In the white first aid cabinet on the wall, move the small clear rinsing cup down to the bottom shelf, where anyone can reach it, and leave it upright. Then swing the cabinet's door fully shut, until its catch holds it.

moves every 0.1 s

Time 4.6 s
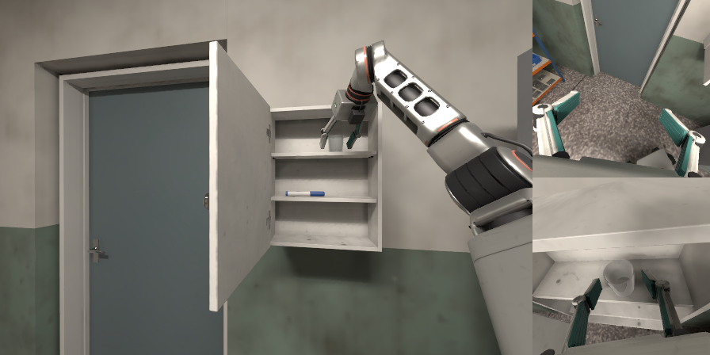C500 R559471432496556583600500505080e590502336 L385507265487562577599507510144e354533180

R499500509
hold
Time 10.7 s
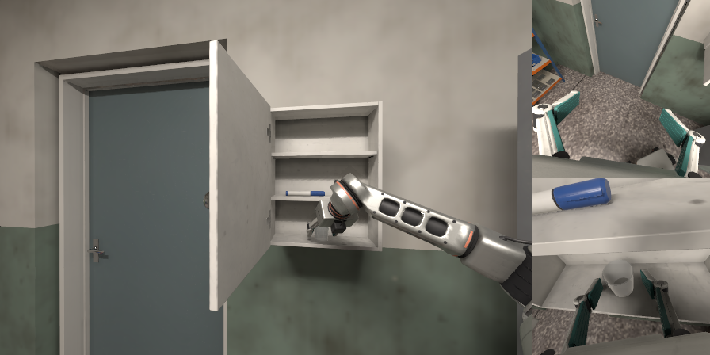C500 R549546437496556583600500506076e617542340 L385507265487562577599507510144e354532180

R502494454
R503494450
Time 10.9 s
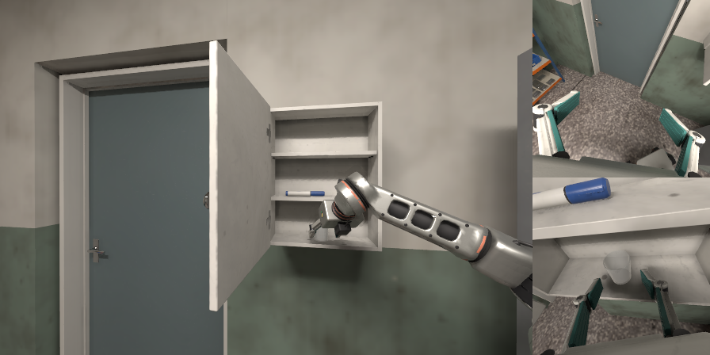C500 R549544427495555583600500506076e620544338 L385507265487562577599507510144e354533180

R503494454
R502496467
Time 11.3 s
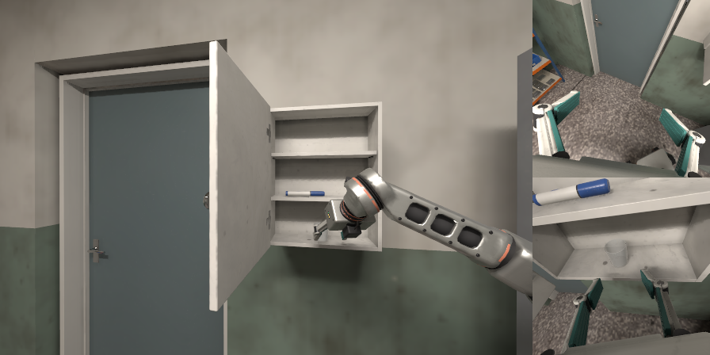C500 R550543416495555583600500506076e623546335 L385507265487562577599507510144e354533180

hold
hold
hold
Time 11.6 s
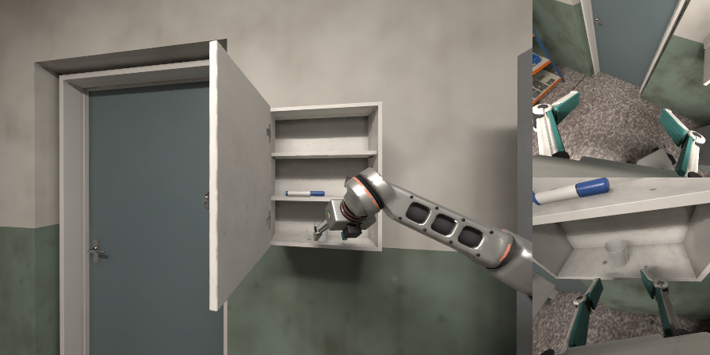C500 R550543416495555583600500506076e623546335 L385507265487562577599507510144e354533180

R492498490499497498500
R483496478498494496460
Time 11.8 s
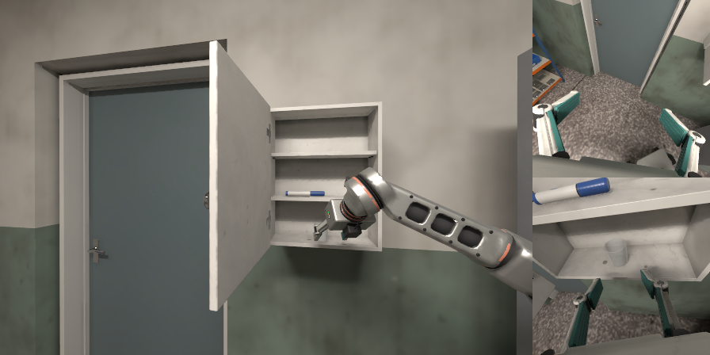C500 R550543416495556583600499506076e623546335 L385507265487562577599507510144e354533180

R473493463497491494460
R468493453496489492460e491479503
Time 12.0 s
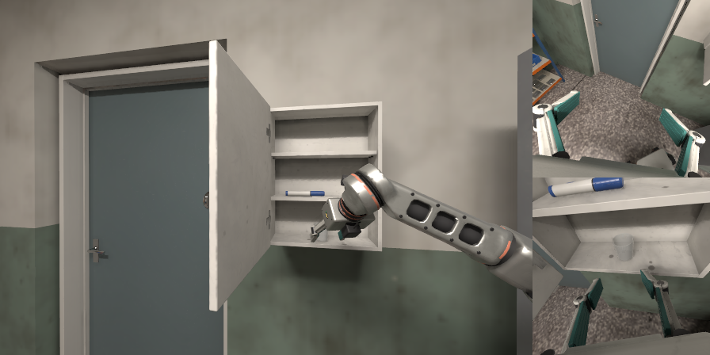C500 R546542410493557582599496512075e622544336 L385507265487562577599507510144e354532180

R465493448496489491500
R465494446496489490460
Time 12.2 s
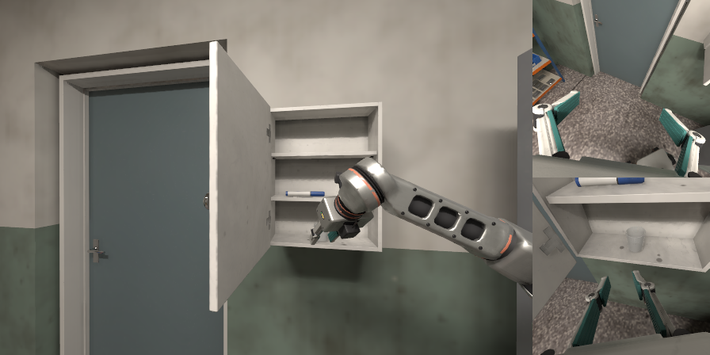C500 R540541401490559580598491519036e620540336 L385507265487562577599507510144e354533180

R465496445496491490465
R466497445496491489500
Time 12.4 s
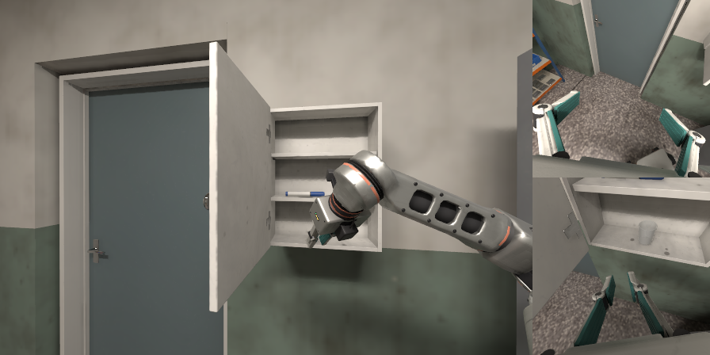C500 R533540391489561578596486525015e617535338 L385507265487562577599507510144e354533180

R466497444496492489500
R466498444497493489500
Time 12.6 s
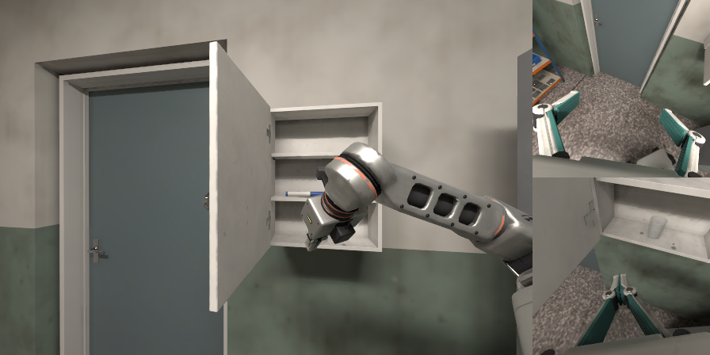C500 R528540381489563577593480530000e613528339 L385507265487562577599507510144e354533180

R465498445497493489500e463454500
R465499446497494488500
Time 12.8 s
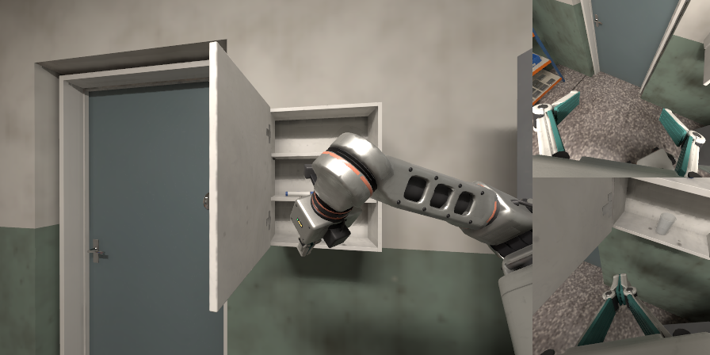C500 R521539372491565576591474534000e606521339 L385507265487562577599507510144e354533180

R464499447497494488500
R463499447498494488500
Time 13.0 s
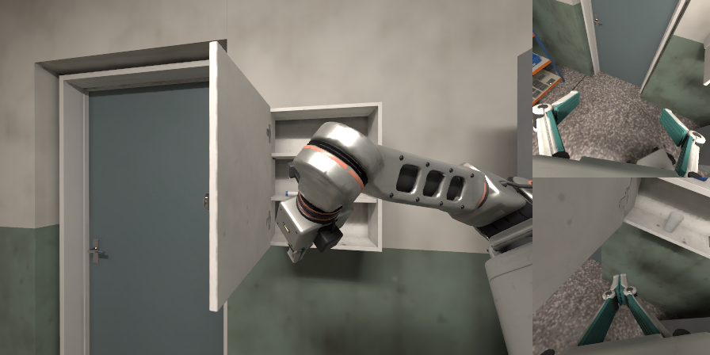C500 R515539362493567574587468537000e599512338 L385507265487562577599507510144e354533180

R461500448498494488500
R459500450499494487500
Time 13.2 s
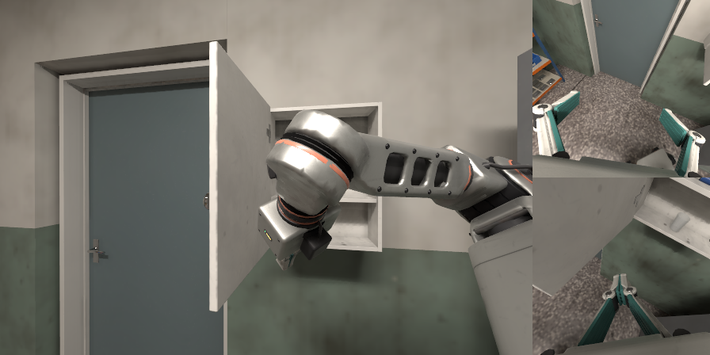C500 R509539353495567574583462540000e589504337 L385507265487562577599507510144e354533180

R456500452499495487500
R453500455500495487500
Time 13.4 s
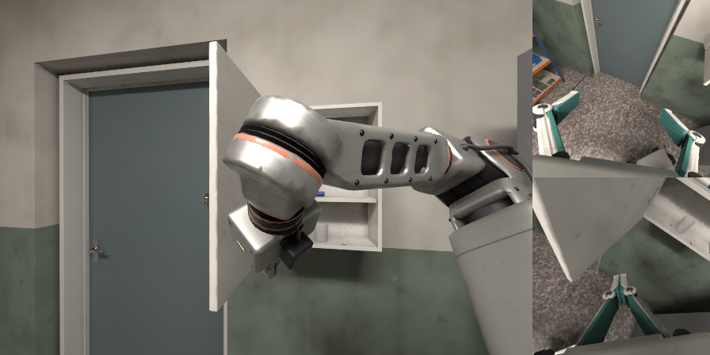C500 R501539344499568574578455543000e577497335 L385507265487562577599507510144e354533180

R450500460500495486500
R447501466501494485500
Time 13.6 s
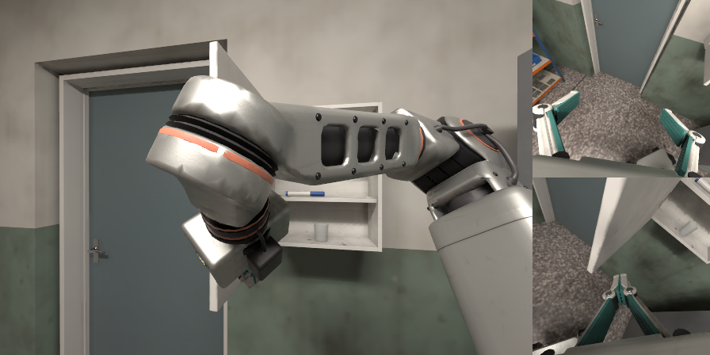C500 R493539337503567574573448545000e564491331 L385507265487562577599507510144e354533180

R443501479502494484500
R441502493503495483500
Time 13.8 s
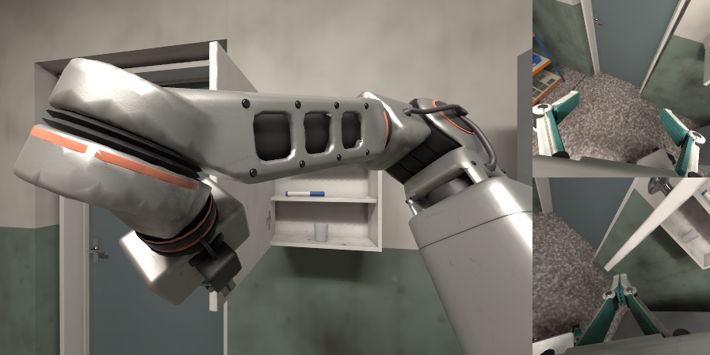C500 R486539333506567574568443546000e551487325 L385507265487562577599507510144e354533180

R446504515502497481500e439497476
R455505534502499481500e449504484
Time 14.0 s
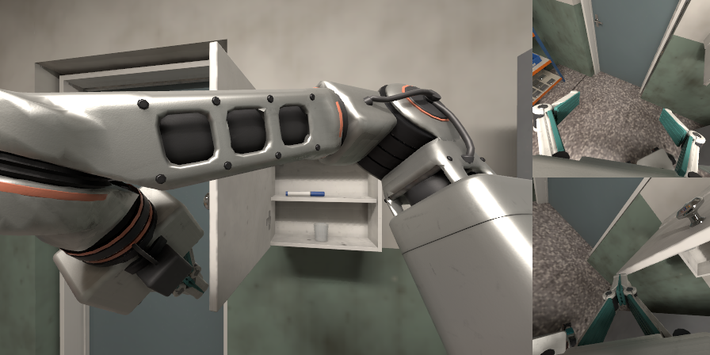C500 R473539333513564576558433547000e539485320 L385507265487562577599507511144e354533180

R471507552501501481500
R486508561501502483500
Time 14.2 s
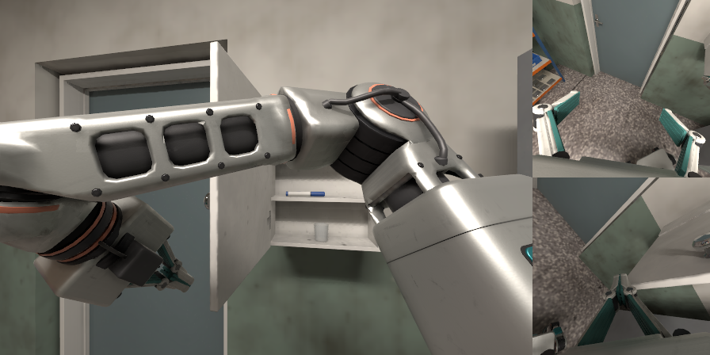C500 R466540340521561576549426546000e531486317 L385507265487562577599507511144e354533180

R501509563500504484500
R513509560500505485500
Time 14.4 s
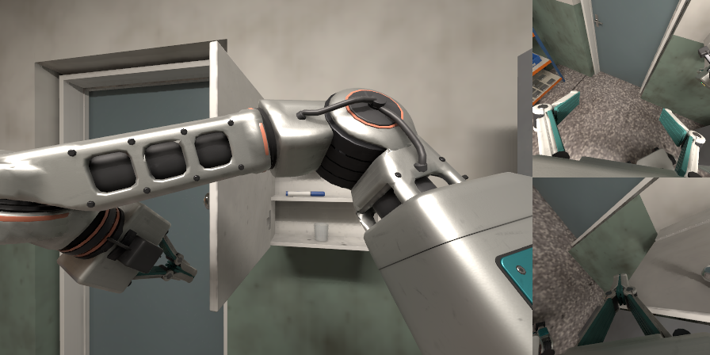C500 R466542351530559575543421545000e528488318 L385507265487562577599507510144e354533180

R524508547499506488500
R532506531499504491500
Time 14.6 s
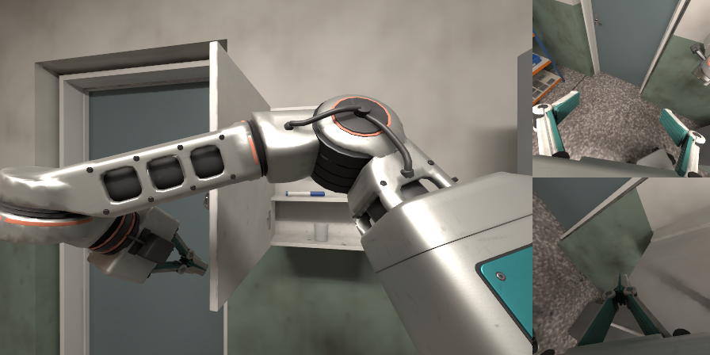C500 R469544360538557573537418544000e527489319 L385507265487562577599507510144e354533180

R534503513500502496500
R534501501501501500500
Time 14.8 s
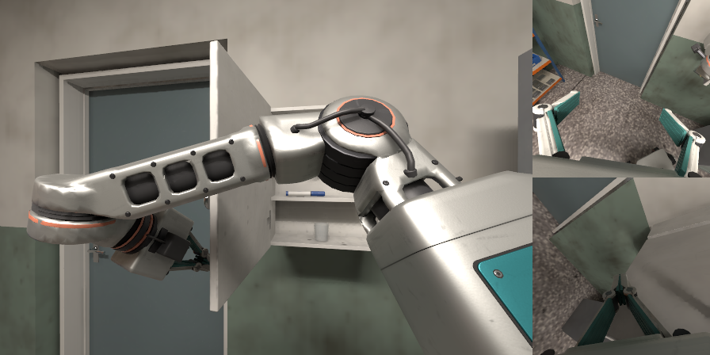C500 R475544364541556572535417544000e530489320 L385507265487562577599507510144e354533180

R534500495502500504500
R536500494502501507500e543497513
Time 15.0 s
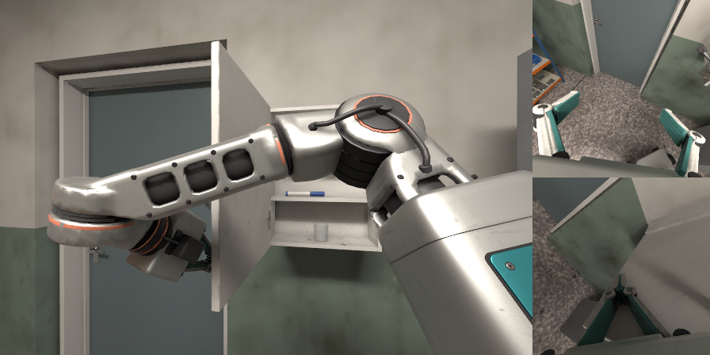C500 R480544363540555573536417543000e536488322 L385507265487562577599507510144e354533180

R542500495502501510500e551499516
R547500497502502511500e557502516
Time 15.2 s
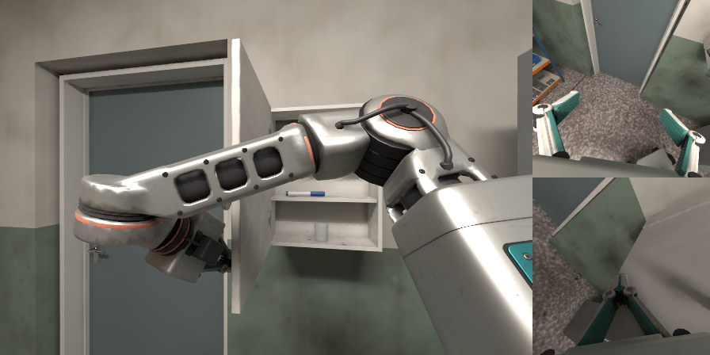C500 R487544362537556574541419541000e545487324 L385507265488562577599507510144e354533180

R550499499502502512500
R551500502502503512500
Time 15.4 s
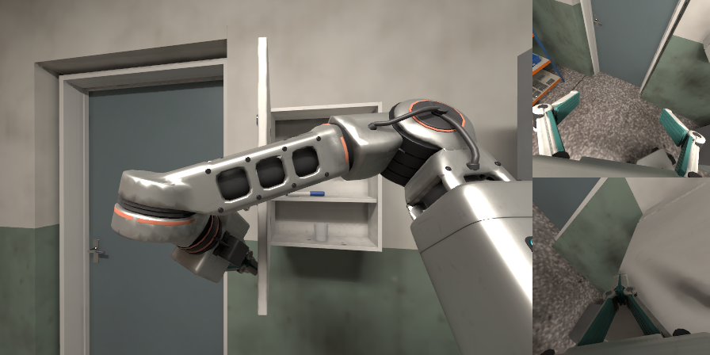C500 R496544362533558575547422540000e555488327 L385507265488562577599507510144e354533180

R551500505501504512500
R550500509501505511500
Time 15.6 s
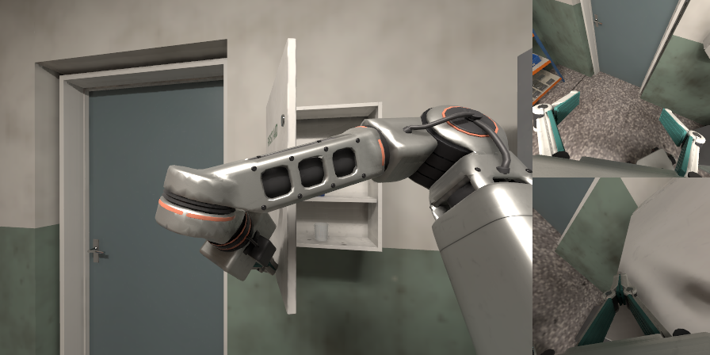C500 R505544362530560575554425538000e567490329 L385507265488562577599507510144e354533180

R549500512501505511500
R548499516501506511500
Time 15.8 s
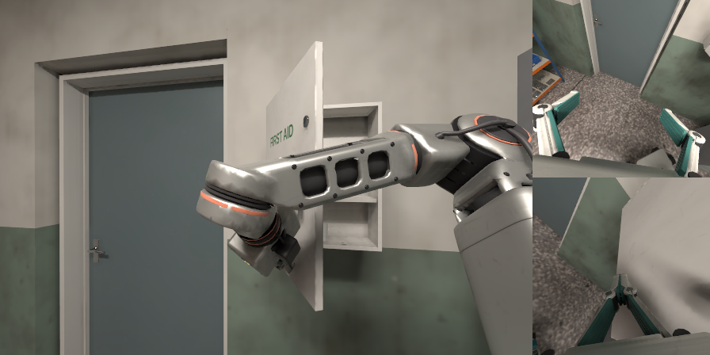C500 R514544364527561574560429536000e578492330 L385507265488562577599507510144e354533180

R547500519501506511500
R546500522501507511500
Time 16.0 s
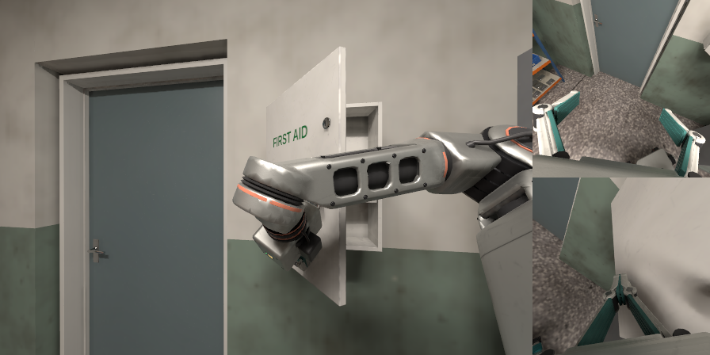C500 R522544367525563574566433534000e589496330 L385507265488562577599507510144e354533180

R545500525501508511500
R543500528501509511500
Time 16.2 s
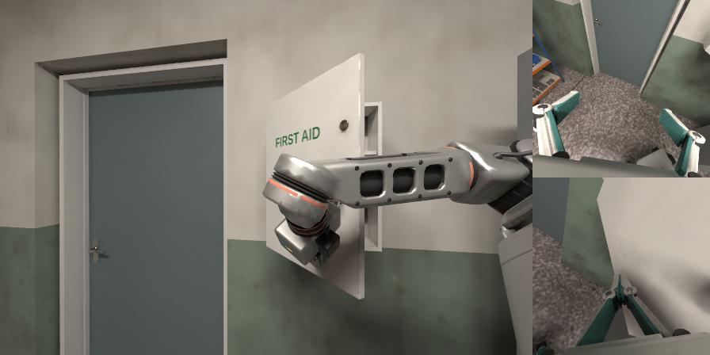C500 R530544372524564573572438530000e599502330 L385507265488562577599507510144e354533180

R540499531501509511500
R536499533501509511500e534536505
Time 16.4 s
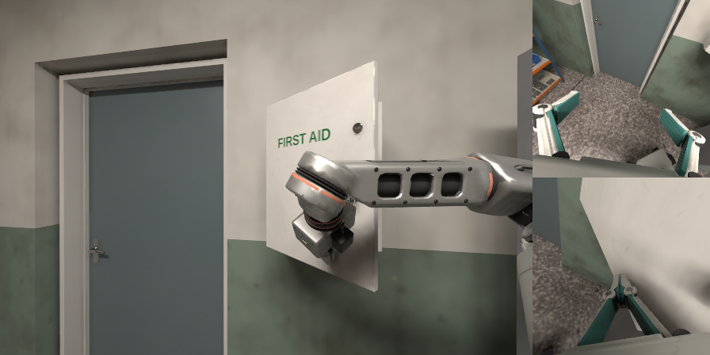C500 R538544377523566572578443526000e607507329 L385507265488562577599507510144e354533180

R532499534501510511500e526536508
R528500534501510510500
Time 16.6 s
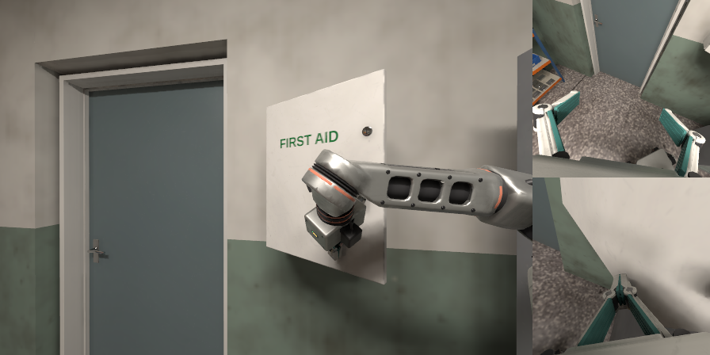C500 R542544381522567571582448523000e612514331 L385507265487562577599507510144e354533180

R524500533501510509500
R520500531501509508500
